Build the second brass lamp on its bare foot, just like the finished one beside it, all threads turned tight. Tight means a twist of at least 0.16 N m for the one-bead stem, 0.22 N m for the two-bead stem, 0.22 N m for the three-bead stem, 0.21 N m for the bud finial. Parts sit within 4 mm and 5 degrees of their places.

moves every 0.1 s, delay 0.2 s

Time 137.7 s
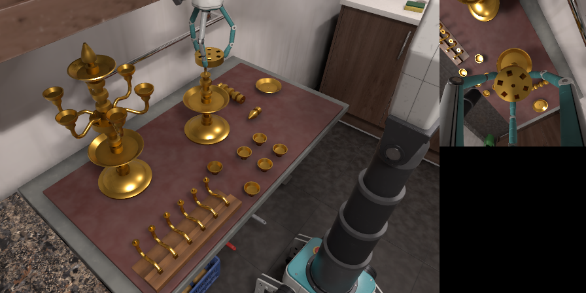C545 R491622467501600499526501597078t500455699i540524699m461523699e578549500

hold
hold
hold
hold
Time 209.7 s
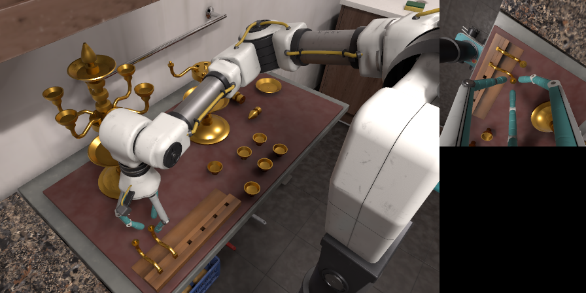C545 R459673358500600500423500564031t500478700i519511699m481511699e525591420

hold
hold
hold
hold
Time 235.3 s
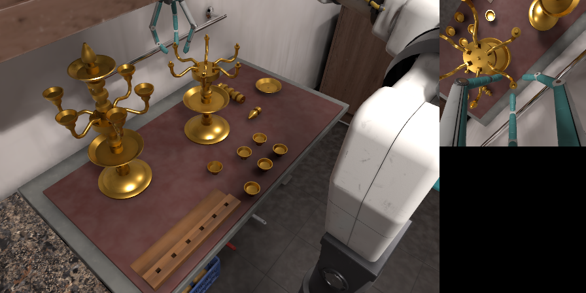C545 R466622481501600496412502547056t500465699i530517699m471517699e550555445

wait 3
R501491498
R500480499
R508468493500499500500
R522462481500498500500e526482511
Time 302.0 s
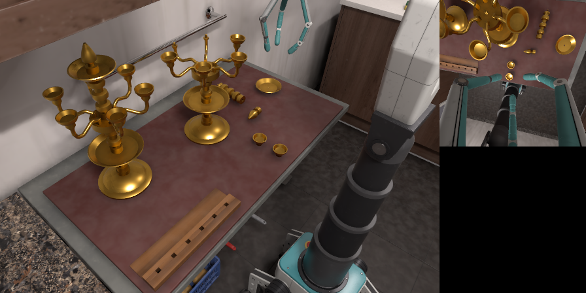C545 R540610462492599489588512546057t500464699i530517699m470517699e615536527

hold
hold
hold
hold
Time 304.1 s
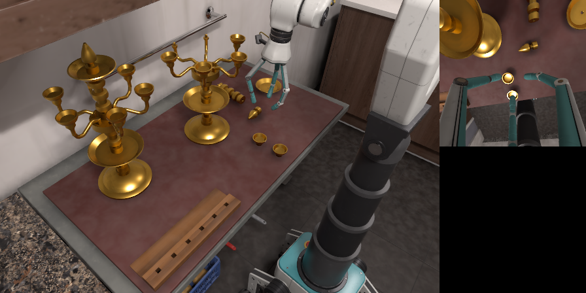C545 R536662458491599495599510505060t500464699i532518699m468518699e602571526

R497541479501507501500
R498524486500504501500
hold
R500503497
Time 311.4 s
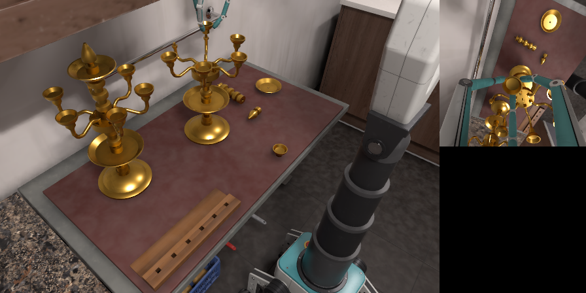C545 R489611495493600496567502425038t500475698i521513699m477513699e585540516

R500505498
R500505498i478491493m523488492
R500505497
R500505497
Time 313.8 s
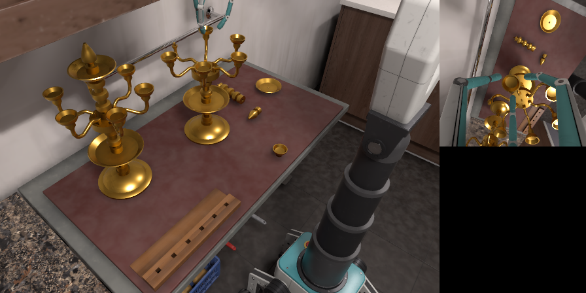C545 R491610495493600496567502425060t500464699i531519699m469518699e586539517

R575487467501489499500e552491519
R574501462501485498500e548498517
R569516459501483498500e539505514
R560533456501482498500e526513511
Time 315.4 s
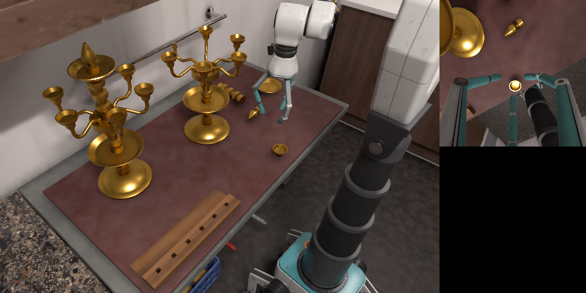C545 R544666446499600500599500483060t500464699i531518699m468518699e591569521

R514539475500494500500
R509522484
R505510492
hold
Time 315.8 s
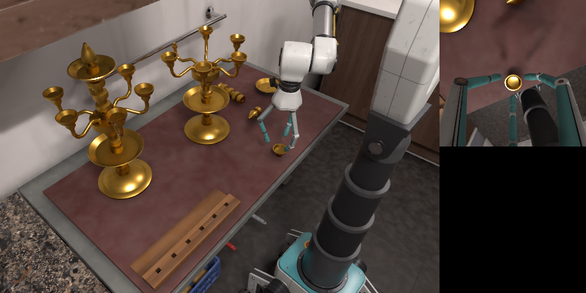C545 R549681437500600500600500492060t500464699i531519699m468518699e586581516

hold
hold
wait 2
R500504498
R500510498
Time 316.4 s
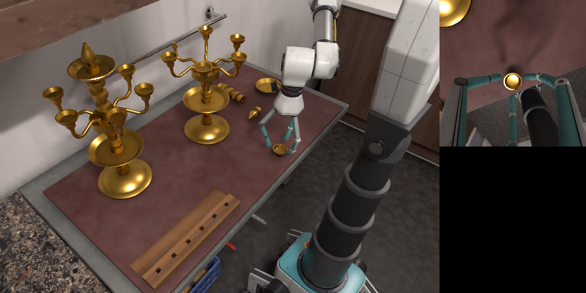C545 R549682437500600500600500492060t500464699i531519699m468518699e586582516

R500514498
R500515499
R500510499
hold
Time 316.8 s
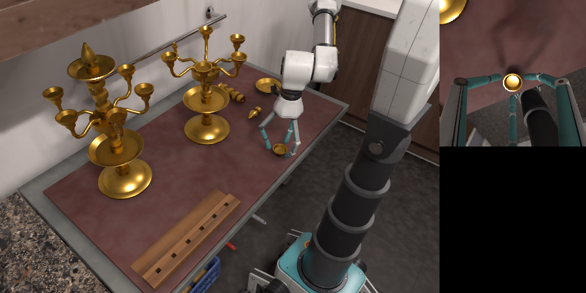C545 R549685437500600500600500492060t500464699i531518699m468518699e586585515

hold
R500500498
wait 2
Rt500505500i496497500m505497500
Rt500511500i491494500m509494500
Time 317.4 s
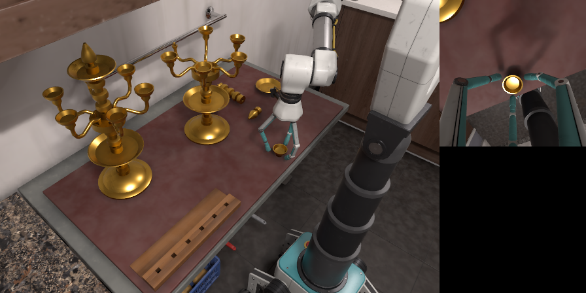C545 R549687437500600500600500492060t500464699i531519699m468518699e586586515

Rt500503500i496497500m504497500
Rt500509498i488493497m512493497
Rt500503500i498499500m502499500
Rt500504499i495498499m505497499
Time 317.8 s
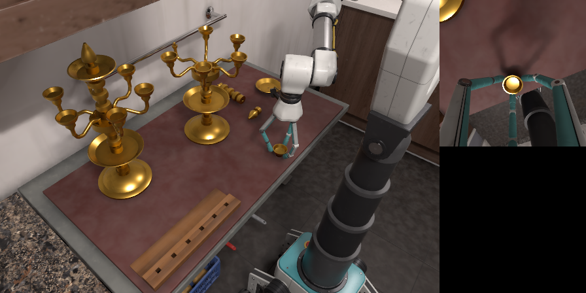C545 R549687437500600500600500492043t500471699i524514699m476513699e586586515

R500499499t500510498i487493497m514492496
Rt500517495i477487492m523486492
R498492498t500517495i477487492m523486491
R496479497i478488492
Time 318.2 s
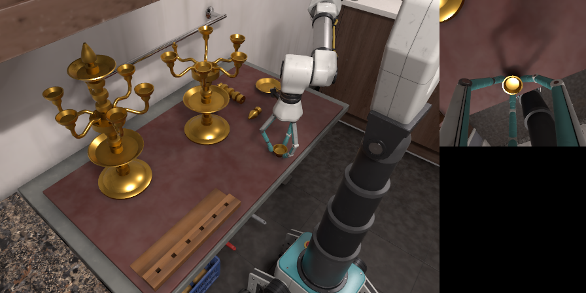C545 R549687437500600500600500492039t500474698i522513699m478513699e586586515

R490461493500502500500m524487492
R482443489500504500500
R474430485500507499500
R469423485500510499500
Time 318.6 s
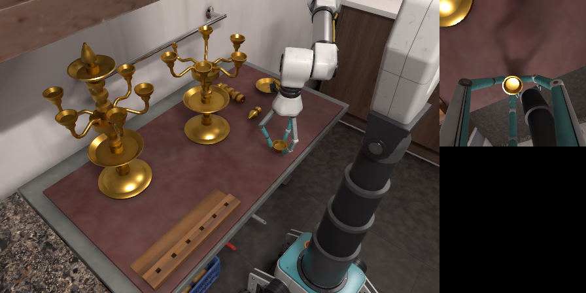C545 R547677435500600500600500490038t500475698i522512698m478513699e584580515

R467420486500513499500
R466419490500515499500
R464419494500517499500
R462420498500518498500
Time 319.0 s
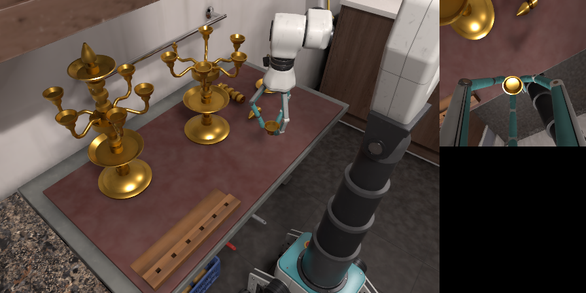C545 R537655432500600500598500479038t500475698i522512698m478513699e578568513

R460422504500520498500
R457424510500521498500
R454428517500523499500
R450433525500524499500t500515496i477489492m523486491
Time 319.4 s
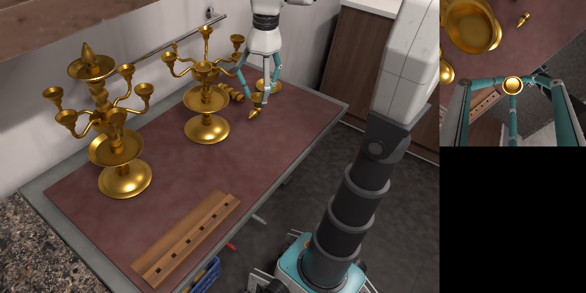C545 R523626433502600499590498456038t500475698i522512698m478513699e572549509

R447442533500525499500e498469491
R443451541500526498500e495475489
R440462546500527498500e492481487
R437473551500527499500
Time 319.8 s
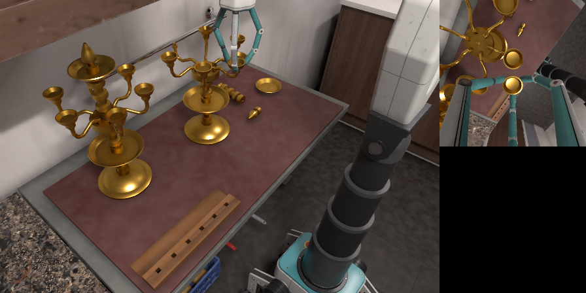C545 R506606443504600498574496433038t500475698i521513698m478513699e571538506

R435485554501526499500
R434496555501524499500
R435504553501522499500e468508467
R437511549502519499500e466511459
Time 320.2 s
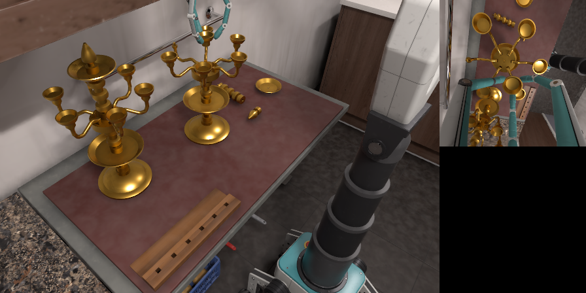C545 R485600460505600496551494414038t500475698i521513698m478513699e565537499

R445514542502515500500e463512455
R458515532
R472512521502505501500
R486508511
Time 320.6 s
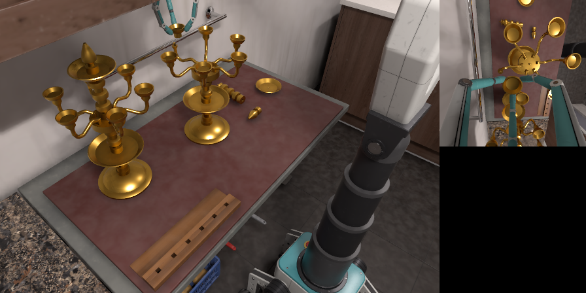C545 R468603474507600495535493407038t500475698i521513698m478513699e556539489

hold
hold
hold
hold
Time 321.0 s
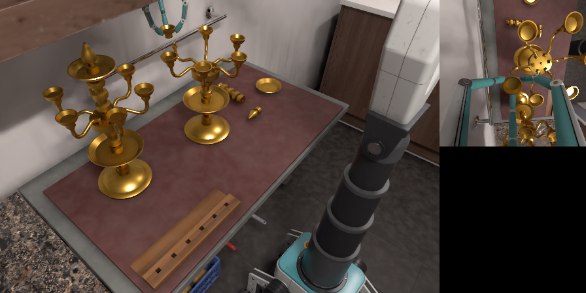C545 R462606478506600496533495406038t500475698i521513698m478513699e551542481

hold
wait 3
R502499498i477490492m524487491
hold
hold
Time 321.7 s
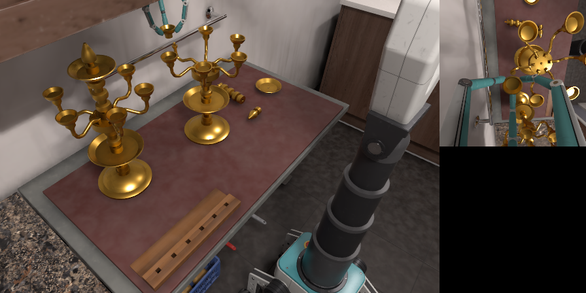C545 R462606478505600497533495406038t500475698i521513698m478513699e551542482

hold
hold
R502500499
R503502500
R504504501
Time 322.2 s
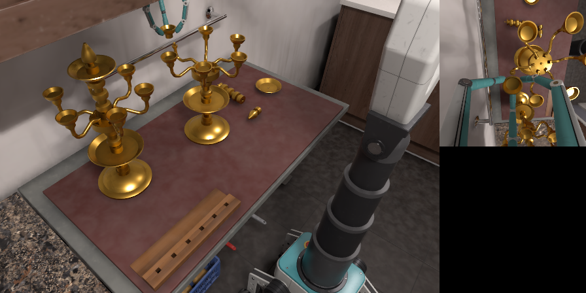C545 R463606478505600497533495406038t500475698i521513698m478513699e551542482

R505504502
R505504501
R505504501
R504505501499500500500t500514496i477489492m525488491
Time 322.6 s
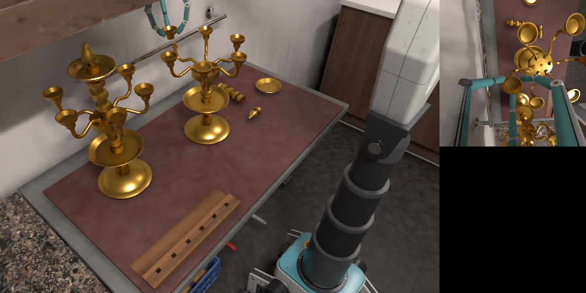C545 R464608479505600497533495406038t500475698i521513698m478513699e552543485

R504505502
R504505502
R504505501
R504504500
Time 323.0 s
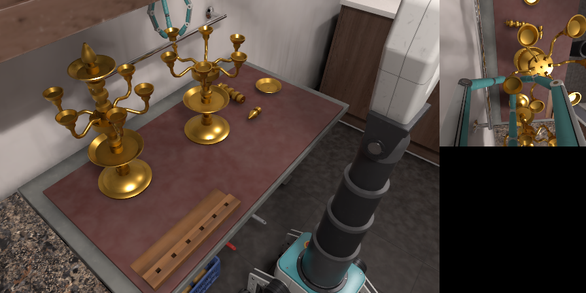C545 R465609480505600496533494406038t500475698i521513698m478513699e553544486

R502504499
R501505499
R501505498
R501505498
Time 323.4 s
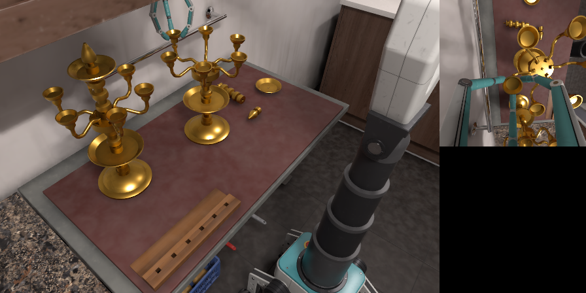C545 R466611481505600496533494406038t500475698i521513698m478513699e554545488

R501505498
R501499498
hold
hold
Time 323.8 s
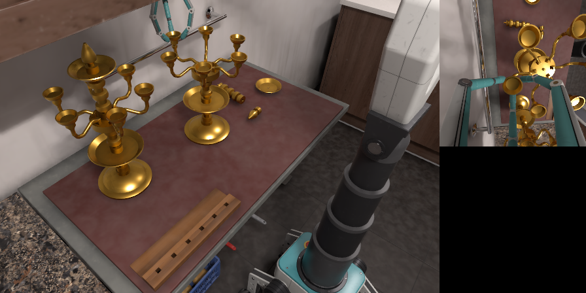C545 R466612481505600496533495406038t500475698i521513698m478513699e555545489

hold
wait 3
R501501497
R501503497
R501505497
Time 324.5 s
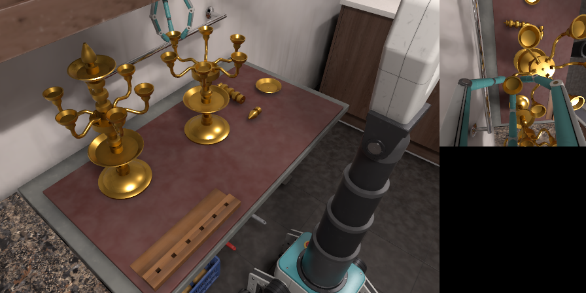C545 R466612481505600496533494406038t500475698i521513698m478513699e554545488

R501506497
R502506497
R501498498
hold
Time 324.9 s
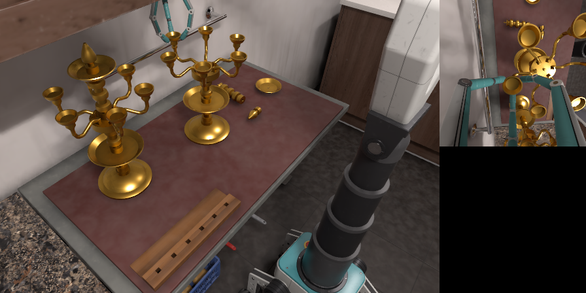C545 R466613481505600496533495406038t500474698i521513698m478513698e554546489

hold
hold
hold
Rt499514497i477490492
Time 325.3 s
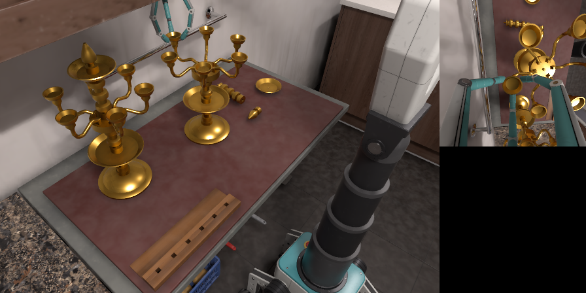C545 R466613481505600496533494406038t500474698i521513698m478513699e554546488

R501499497
R501501497501499500500
R501503498
R501504498
R501503498
hold
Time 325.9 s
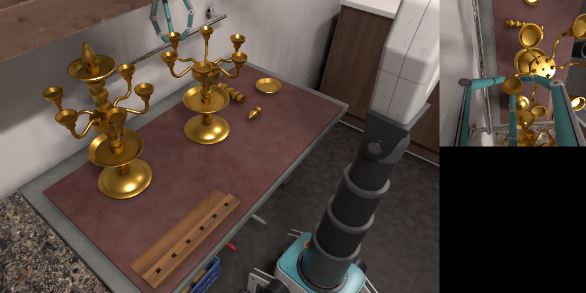C545 R466613481505600497534495406038t500474698i521513698m478513699e554546489

hold
hold
Rt500508499i487494496m514494496
Rt500501500i499499500m501499500
Rt500499500i501501500m499500500
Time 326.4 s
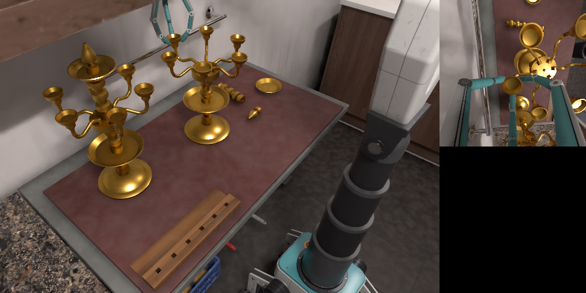C545 R466614481505600497534495406038t500474698i521513698m478513699e554547489

Rt500499500i501501500m499501500
Rt500498500i502501500m499501500
Rt500498500i502501500m499502500
Rt500493500i506504500m495504500
Ri506503500
hold
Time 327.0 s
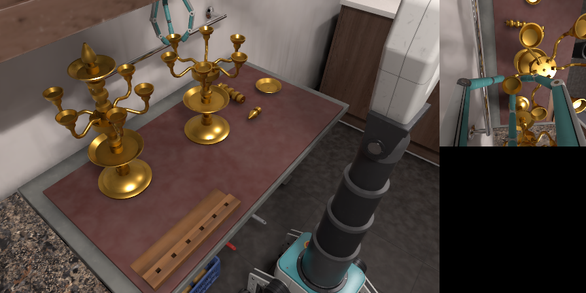C545 R466614481506600497534495406045t500470699i524514699m475515699e554547489

Rt500499501i503501501
R500493498
R500481499
R504471509m499500500
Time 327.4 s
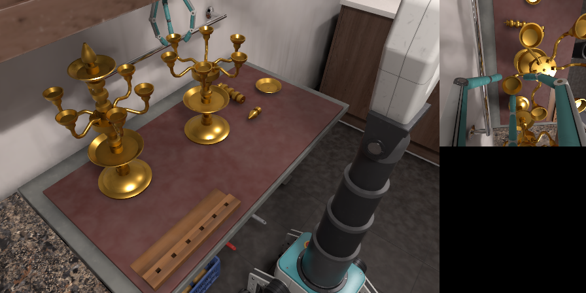C545 R466614481506600497534495406057t500465700i531518699m470517699e554547489

R513468528500499500500
R525475549500497500500e524488527
R537487563500494501500e536495543
R546503566500492501500e545503551
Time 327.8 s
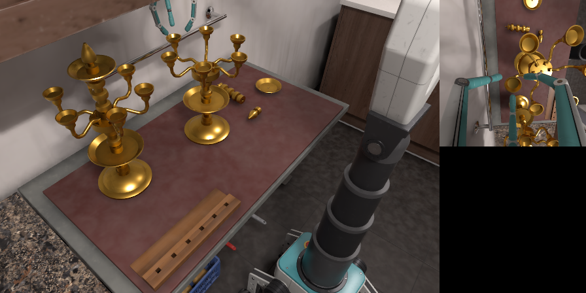C545 R469605488505600497535495406058t500465700i531518700m469517699e557543492

R552518562501491501500e553512554
R555532553501490501500e554518551
R555545543501490501500e557525547
R551555533501490501500e552529539
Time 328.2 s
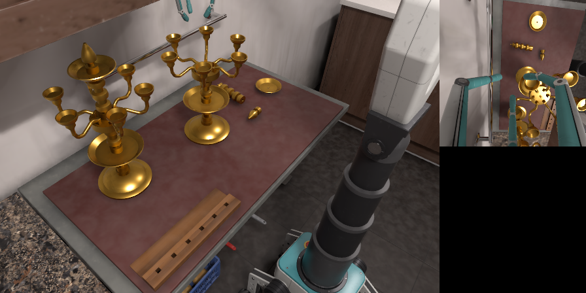C545 R482607507504600498542496409058t500465700i531518700m469517699e569543505

R547564524500490501500e547532532
R541570517500490501500
R534575512500490501500
R526579509501490501500
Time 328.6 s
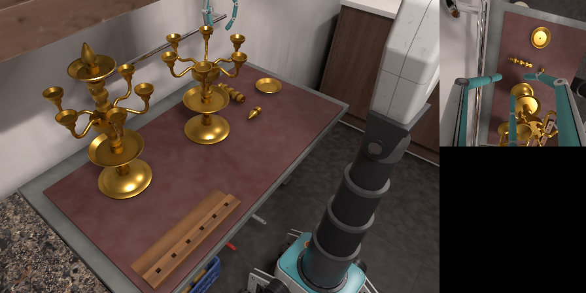C545 R500629520503600499554497416058t500465700i531518700m469517699e591554521

R517581507501490502500
R507582506501490502500e505540499
R496580506501491502500
R487572506501492501500
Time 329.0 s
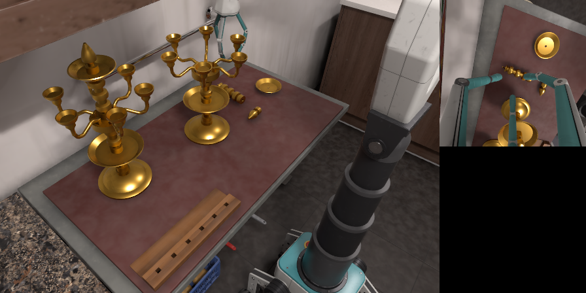C545 R507652523501600499562498422058t500465700i531518700m469517699e597564524

R482558505501494501500
R483540504
R489521502
hold
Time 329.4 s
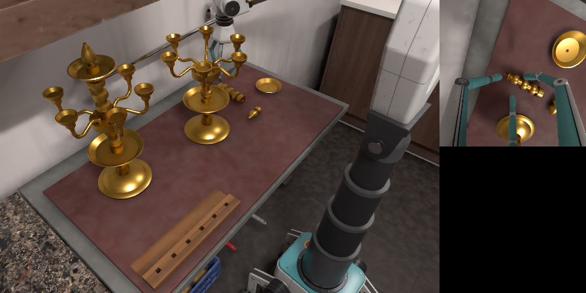C545 R503675525501600499569499427058t500465700i531518700m469517699e592577520

hold
hold
hold
hold
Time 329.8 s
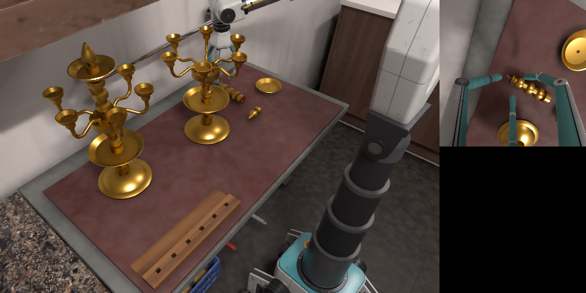C545 R501679526500600500569500428058t500465700i531518700m469517699e589580518

hold
hold
hold
R499498499
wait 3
R499507499
R499516500
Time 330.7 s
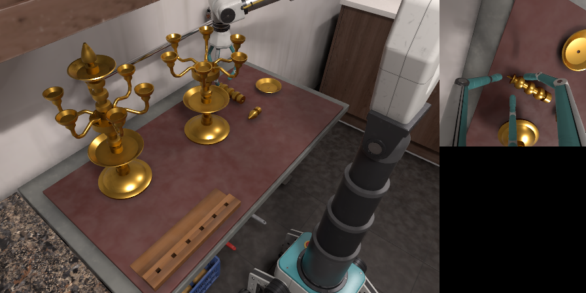C545 R501679526500600500569500428058t500465700i531518700m469517699e589580518

R499524500
R499524500
R500517499
hold
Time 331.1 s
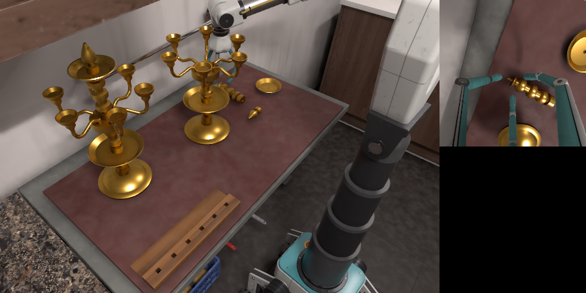C545 R500684526500600500569500428058t500465700i531518700m469517699e588582517

hold
hold
hold
Ri488493501m511494502
Ri489494502m510495503
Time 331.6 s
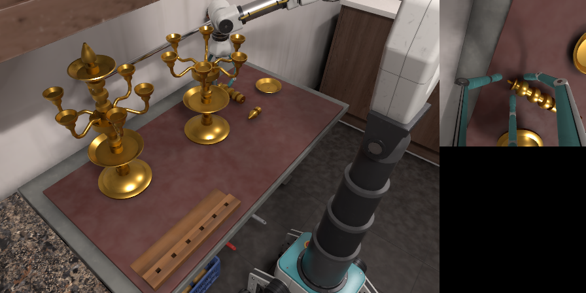C545 R500687526500600500569500428058t500465700i531518700m469517699e587585516

Ri488493501m511494502
Ri487493500m513492500
R500499498i485494499m515491498
Ri484494498m512493498
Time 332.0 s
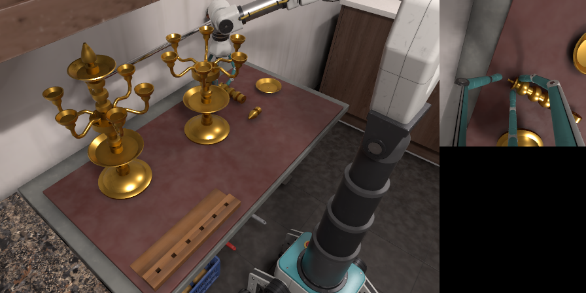C545 R500688526500600500569500428038t500465700i519510702m483510702e587585516

Ri481493495m517491495
Rm518491495
Ri483496495
Rm518493495
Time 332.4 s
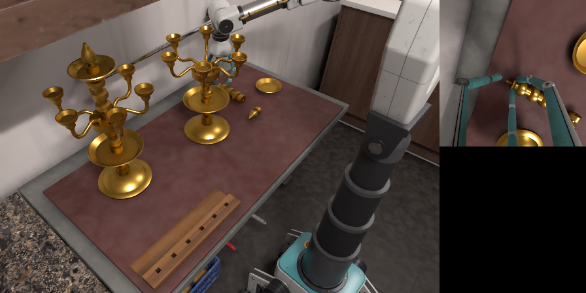C545 R501688526500600500569500428032t500465700i515506702m485506702e587585516

Rm517495495
Ri482498496
hold
hold
